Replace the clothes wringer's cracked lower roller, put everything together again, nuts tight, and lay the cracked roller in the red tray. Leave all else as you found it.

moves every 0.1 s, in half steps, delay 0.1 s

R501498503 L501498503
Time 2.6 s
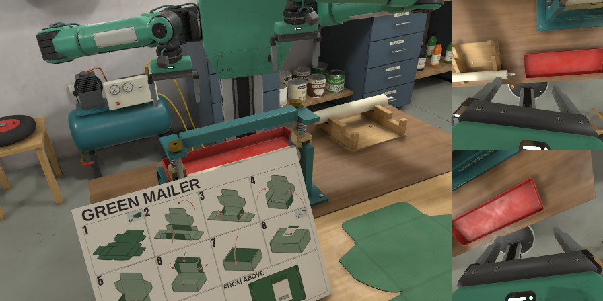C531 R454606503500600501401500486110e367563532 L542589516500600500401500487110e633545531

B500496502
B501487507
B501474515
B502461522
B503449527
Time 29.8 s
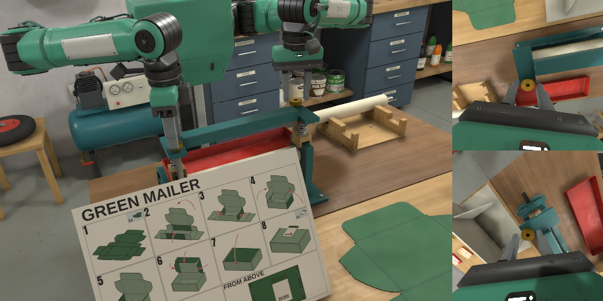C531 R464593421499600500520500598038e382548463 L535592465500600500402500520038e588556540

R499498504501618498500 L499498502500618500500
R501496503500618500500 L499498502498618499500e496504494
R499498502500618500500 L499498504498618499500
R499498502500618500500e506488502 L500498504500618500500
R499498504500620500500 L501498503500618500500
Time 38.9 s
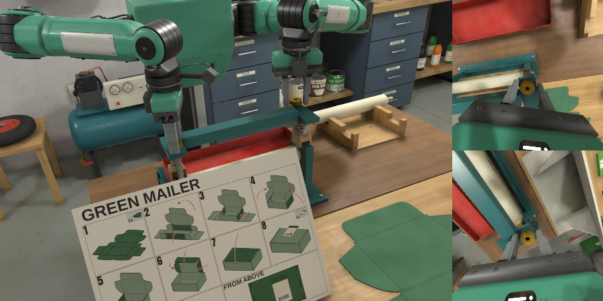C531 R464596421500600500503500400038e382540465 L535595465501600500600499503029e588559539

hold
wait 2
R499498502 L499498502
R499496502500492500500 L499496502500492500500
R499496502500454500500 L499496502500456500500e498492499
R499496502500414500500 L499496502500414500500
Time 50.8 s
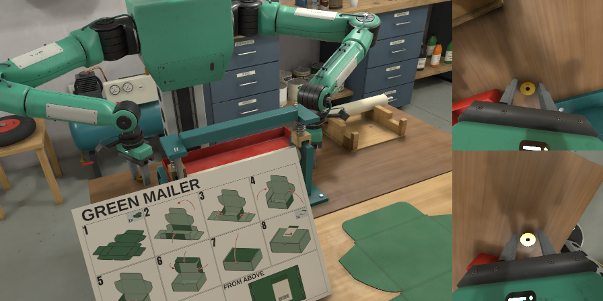C531 R421658483499600501423499564054e333577483 L552657493501600500488500401052e605578566

R499432502498508499500 L499432502500494500500
R499408502498510499500 L499410502500492500500
R500394500500512500500 L499396502500490500500
R501390496502512501500e497458501 L499394502500490500500e505454504
R504392491502512501500e503454499 L497394501500490500500e499450502
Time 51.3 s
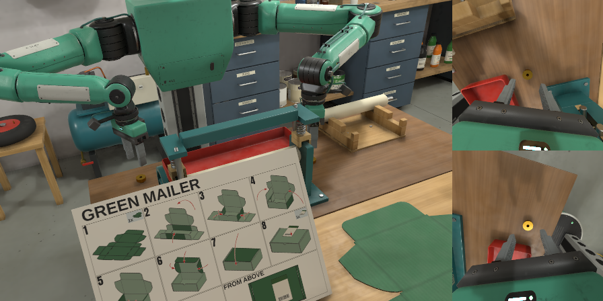C531 R422635482500600500429500571054e330568485 L552634493501600499496499400052e606569569

R508392486500514500500 L496392499500490500500
R511394477500516500500 L493394495502488501500
R512398468500516500500 L488394491500488500500
R516402459500516500500 L482396485500486500500
R520408450500516500500e531460480 L475398477500486500500e477450465
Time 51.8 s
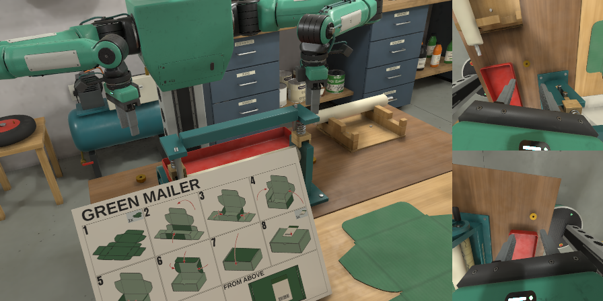C531 R425607475500600500440500580054e332558483 L550606491501600499507499400052e604557566

R526416439500516500500 L465406469500486500500e471450454
R528428427499514502500 L455414461500486500500e462456442
R532440418499514502500 L446426451500486500500e453458432
R537454411500514500500 L437442441500488500500
R538466408498514499500 L429460435500488500500
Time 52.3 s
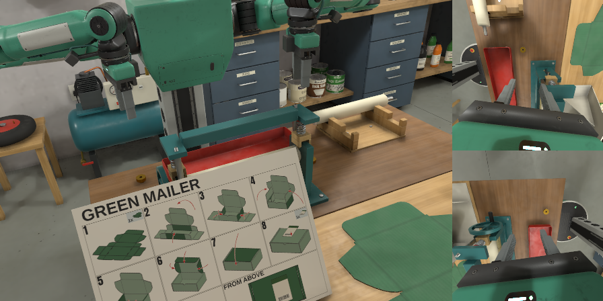C531 R433589455499600501451499587054e344550476 L537585479501600500520500402052e594545551

R538478403498514499500 L424476431500490500500
R538486403498512499500 L424488430498490499500
R539494406498512499500 L424496430498490499500e425488428
R533498421497510501500 L423498429498490499500e421490433
R524500443497506501500 L423498429497490501500e415494432
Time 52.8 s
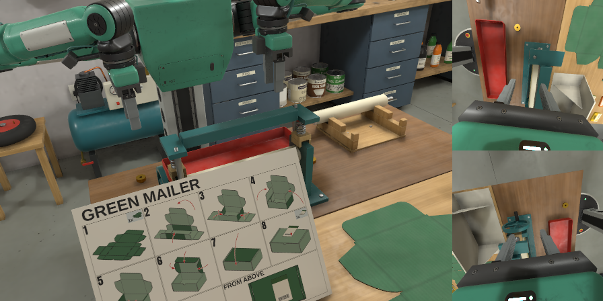C531 R443586430499600501461499592054e360548469 L517582459501600500529500404052e575541531

R513500466498504499500 L426504432499488502500
R505500487 L432510437500488500500
L444520450498492499500
L460530465
L479542481
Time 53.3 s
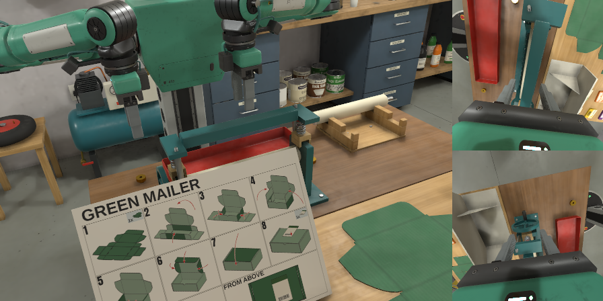C531 R444587425500600501463499593054e363548467 L500586444501600500536500407052e556543518

L496554494
L502552501e502526494
L503542503e503518497
L500524504
L501510503
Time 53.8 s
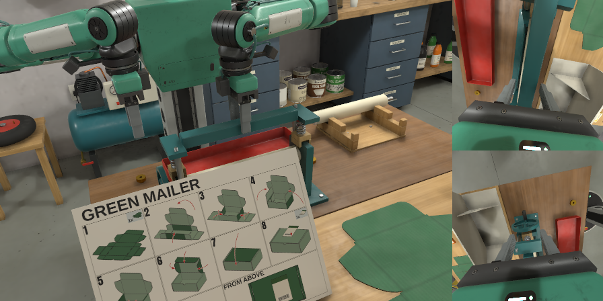C531 R444587425500600501463499593054e363548467 L499598443501600500536499407052e556548517

R501498503
L501498503
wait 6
R503496503 L503498503
hold
hold
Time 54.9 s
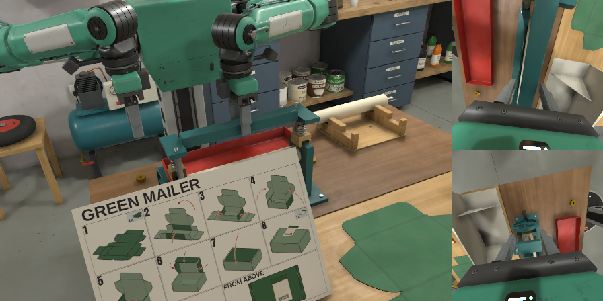C531 R444586425500600501463499593054e363548467 L500598443501600500536499407052e556548517

R503498503
hold
L501498503500498500460
L501498503500498500460
L501498503500500500460
L500498504500500500490
L500496504500500500490
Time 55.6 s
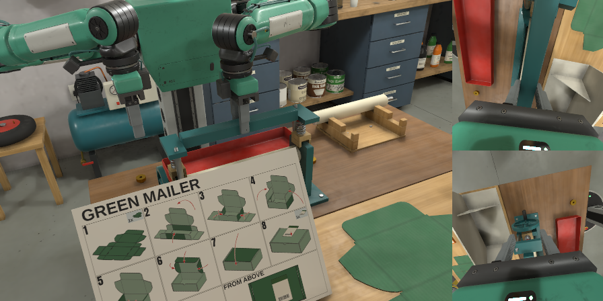C531 R445586425500600501463499593054e363548467 L500598443501600500537499407032e556548517

L500480504500500500490
L502460505
L505440504
L513432510
L538444517
L565464526e545488528
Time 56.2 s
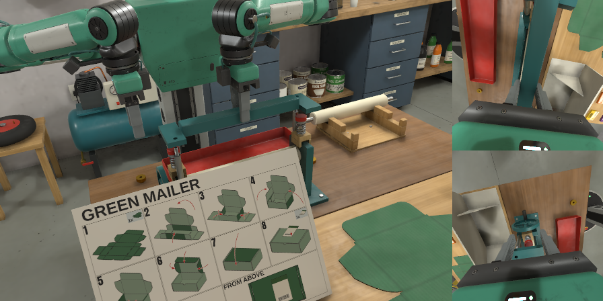C531 R445586425500600501463499593054e363547467 L501588444501600500537500407032e558543519

L589482531e562494539
L599490537e569502544
L602492540500500500500e571508549
L601492539e565508549
L599492537e559508551
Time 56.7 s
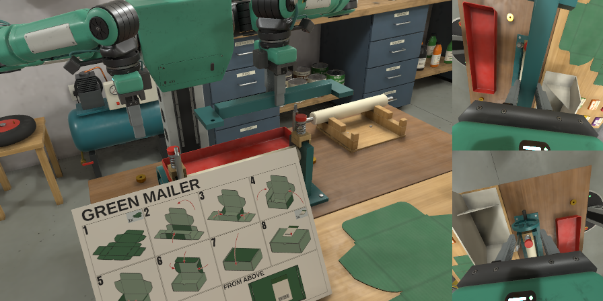C531 R445586425500600501463499593054e363548467 L526585452501600500537499407032e577544532

L601494538e557510552
L601492538e552508553
L601492538e548506553
R499498504 L599492537e542504551
L599492537e540506552
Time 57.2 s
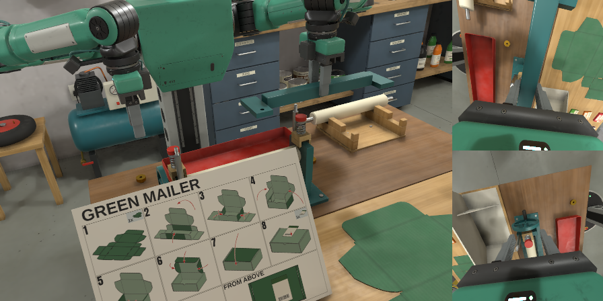C531 R445586425500600501463499593054e363548467 L553585461501600500536499407032e591546547

L599492537e536510551
L599492537e532508549
L599492537e529512546
L599494537e526510544
L596508535e524516544
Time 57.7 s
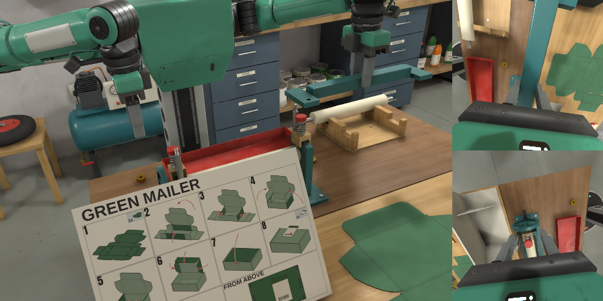C531 R445586425500600501463499593054e363548467 L580585470501600500536500407032e601548562

L588526532e521520538
L574550529e519528533
L560572523e516536526
L541586516e512538520
L527592513e508536512
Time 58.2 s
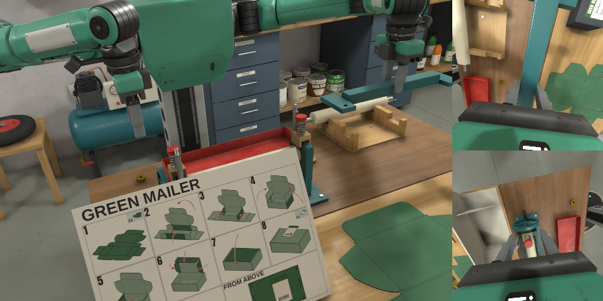C531 R445586425500600501463499593054e363548467 L601600477501600500537500407032e606556571

L513594510e505536504
L508596507e503538499
Re504494500 L503596503e500542494
L499598502e498542488
L497598501e495540485
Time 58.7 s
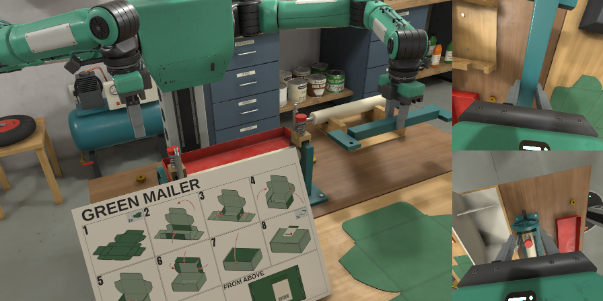C531 R445586425499600501463499593054e363547468 L605627478501600500537500407032e607567572

L495594502e494540487
L497580503e493534484
L497564503e493528484
L497542501e493522484
L497528501e494518487
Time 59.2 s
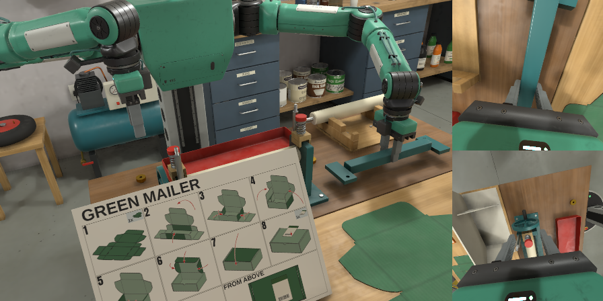C531 R445587425499600501463499593054e363547468 L605651479501600500537500407032e606575570

L497516501e495510485
L497514503e495510490
L497504501e497506492
Le497502492
hold
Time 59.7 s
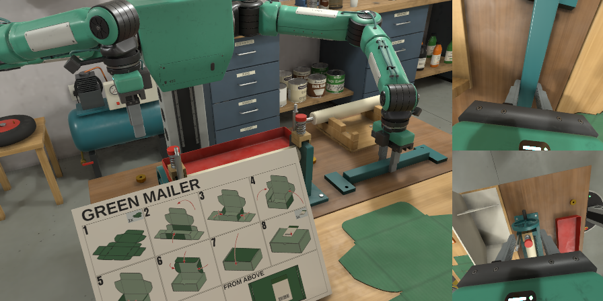C531 R445586425500600501463499593054e363547468 L605656479501600500537500407032e606577570

hold
hold
hold
hold
L497500501500498500520
hold
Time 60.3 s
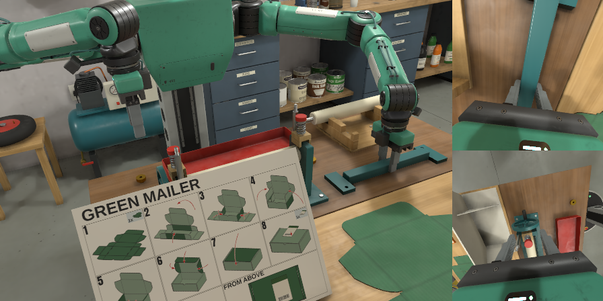C531 R445586425500600501463499593054e363547468 L605656478501600500537500407033e606577569

hold
hold
L499484502
L499458502
L499428502
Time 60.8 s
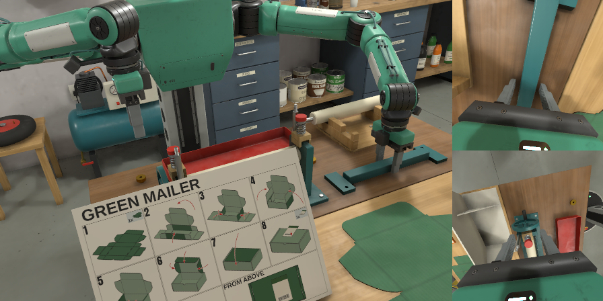C531 R445586425500600501463499593054e363547468 L604653478501600500537500407052e606576570

L497406503500500500503e504464501
L497394501e503456503
L497388501e501460503
L494388500e498458499
L486390497
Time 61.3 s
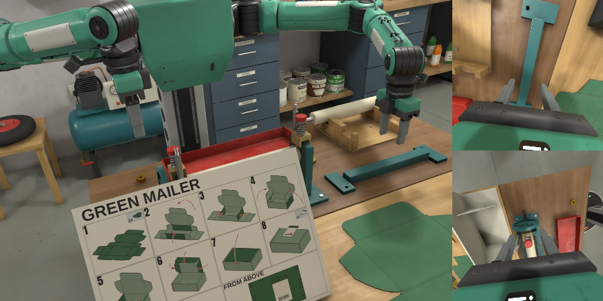C531 R445586425500600501463499593054e363547468 L604626478501600500538499407055e607565572

L477390493500502500500
L467392491
L457400490
L446408485e483460467
L435420481e479460462
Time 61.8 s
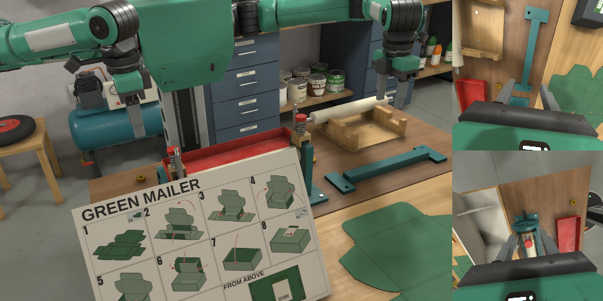C531 R445586425500600501463499593054e363547468 L595599475501600500537499407055e605555568

L427432478
L417448476
L411460474
L407472474
L403482473e465484446
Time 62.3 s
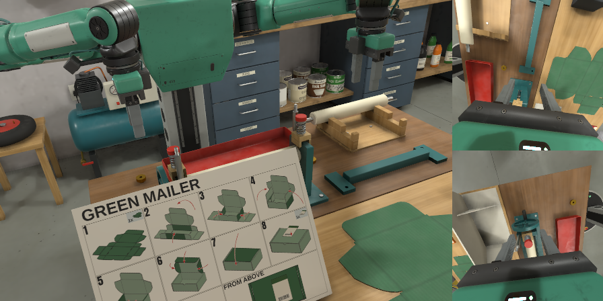C531 R445586425500600501463499593054e363547468 L573587468501600500537499407055e598548557

R513498505 L401490472e462484444
R534498511 L404496471e460490443
R555498517 L406500472e458496443
R567498520 L406500472e454492443
R571502521 L405502474
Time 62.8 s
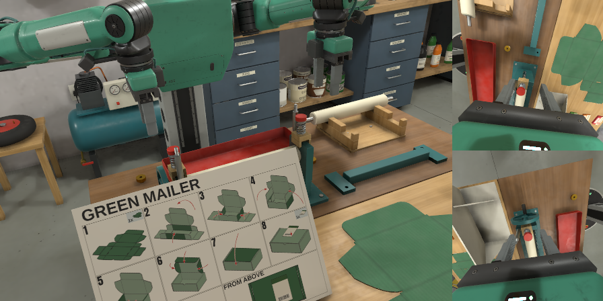C531 R455586428499600501463499593054e371546465 L547586460501600500537499407055e588545543

R569506521 L409504475
R558516516 L426516480
R541532512 L453534488
R523550507 L478552496
R507564503 L495564502
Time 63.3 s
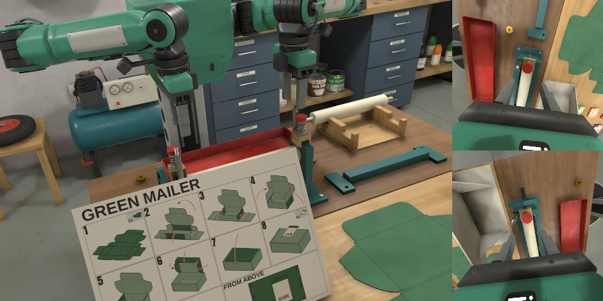C531 R468594431499600501463499593054e381548463 L531593455501600500537499407055e580548534

R497568501 L505568504e507530498
R491568501 L507568505
R494558500 L505558504
R496546500 L503546503
R499538502 L501536503
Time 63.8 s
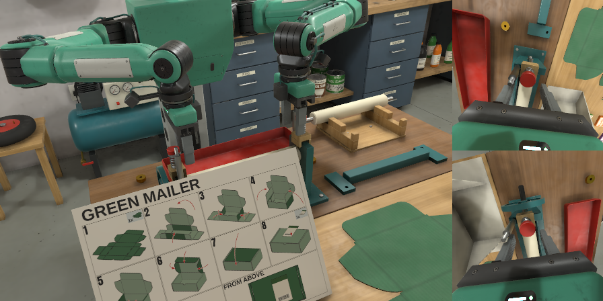C531 R467610431500600501463499593054e379556462 L532609455501600500537499407055e583555535

R499532502499500502500 L500532504
R499524502 L501524503
hold
L499500502
hold
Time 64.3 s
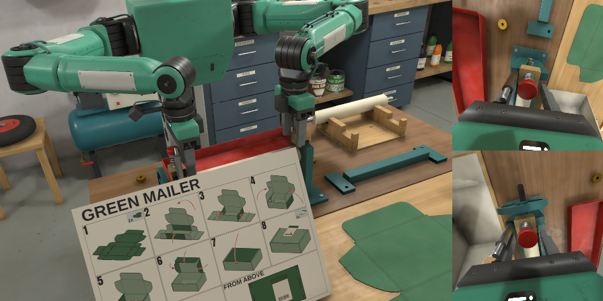C531 R467616431499600500463499593054e380559461 L532615456501600500537499407055e583558535

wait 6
R499498502 L499498502
hold
hold
R493498502 L501498503
R489498500501500498460 L504496506502500501460
R494498500501500498460 L504496506502500501460
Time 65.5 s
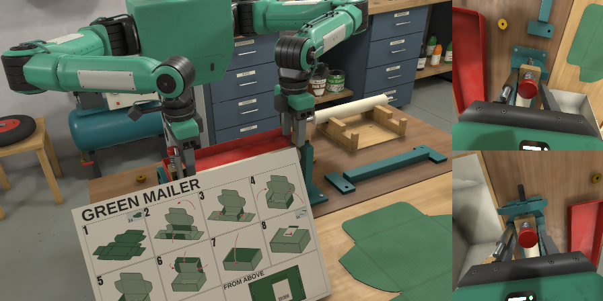C531 R466616430499600500463499593052e378559462 L532615456501600500537499407051e583558535

R497498501500500500460 L501498503500500500460
hold
R499496502 L501494503
R499480502 L501478503
R499456502e506474502 L501458503
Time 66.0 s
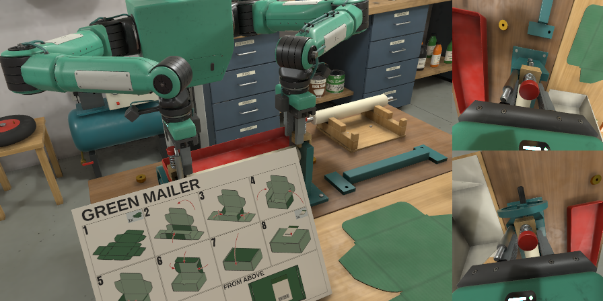C531 R466615430499600501463499593039e378558462 L533614456501600500537500407039e583557535

R499430502 L500432504
R500410504 L499414504e490460498
R500398504 L497398501e484450496
R499394504 L499396502e484450498
R496404505 L502406505e487458501
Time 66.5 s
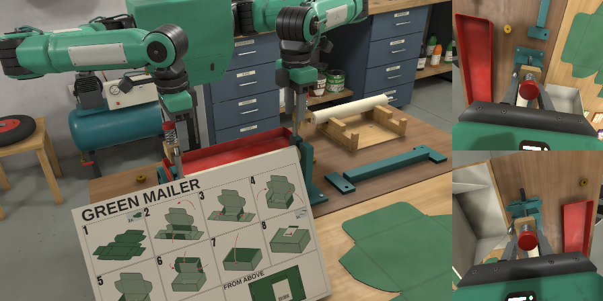C531 R466594430499600501463499593039e379547463 L533593456501600500537500407039e581546535

R489420511 L506420511
R472446528 L519444529
R453468544 L535466548
R434486560 L553484568
R424498569 L563492581
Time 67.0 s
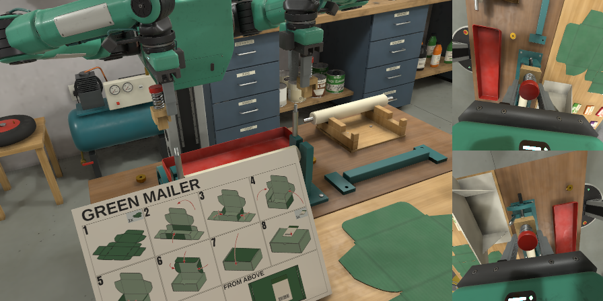C531 R458579436499600500463500593039e370542467 L538578463501600500537500407039e587541544

R420512572 L568498585e558506576
R423528571 L566504584
R430550563 L564516583
R441572552 L562534578
R455588538e447542520 L555556569
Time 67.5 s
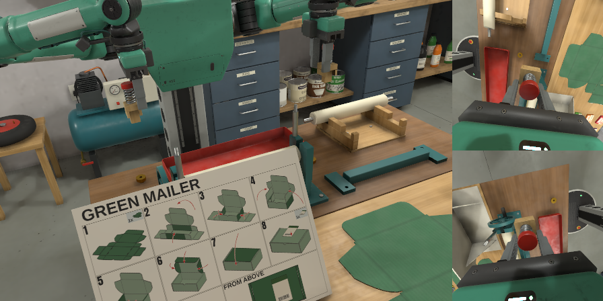C531 R439587454500600500463500593039e348549474 L556580484501600500537499407039e602546566

R468598528e459538516 L545574556
R479602520e477540508 L534586544
R486606514e483542504 L524594533
R493606508e489542500 L515602521
R497606503e497542497 L509604514
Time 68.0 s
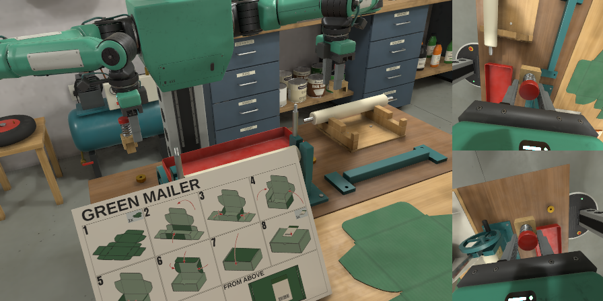C531 R432614459499600501463499593039e341560477 L566602496501600500537500407039e609557579

R499606502e502542494 L503604508
R499604502e507542492 L500604504
R499590502e507534492 L499602502
R499574502 L499600502e501538492
R499552502 L501588503e497530490
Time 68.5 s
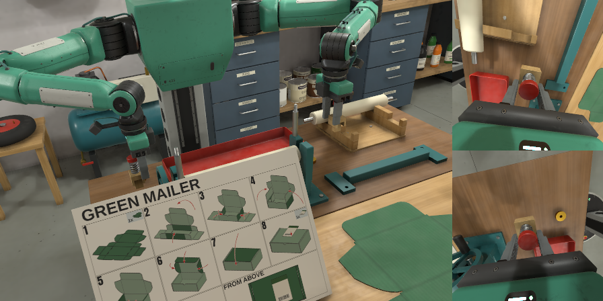C531 R432641460499600501463499593039e342569475 L566631498501600501537500407039e610568580

R501534503 L501570503
R499526502 L499550502
R499522502 L497532501
L499524502
R497504501 L499522502
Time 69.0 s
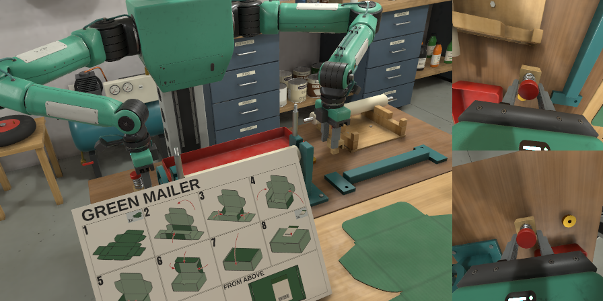C531 R432649460499600501463499593039e343572475 L567646498501600500537500407039e609572579

hold
L497504501
hold
hold
hold
